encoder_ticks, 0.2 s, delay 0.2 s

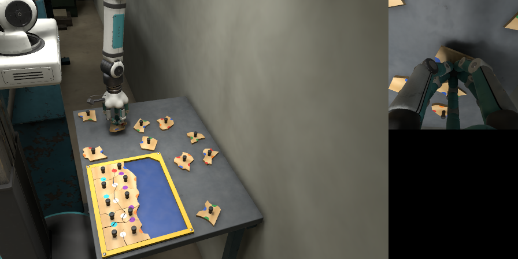R joints -30 63 124 1 -8 -16, 338 164 899, 0 0 -100, 70 71 0, 11, tips 0 -13 147, 14 -5 146, 8 11 147, -8 10 146, -12 -4 145. Torso joints 966. Base. Camera 219 -977 1751, 31 73 -62, 94 -32 9
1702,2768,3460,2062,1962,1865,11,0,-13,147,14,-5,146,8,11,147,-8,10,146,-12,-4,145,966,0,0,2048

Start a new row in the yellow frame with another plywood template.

1829,2713,3524,2062,1953,1964,0,0,-5,142,3,-1,140,0,0,139,0,1,139,-4,-1,140,966,0,0,2048
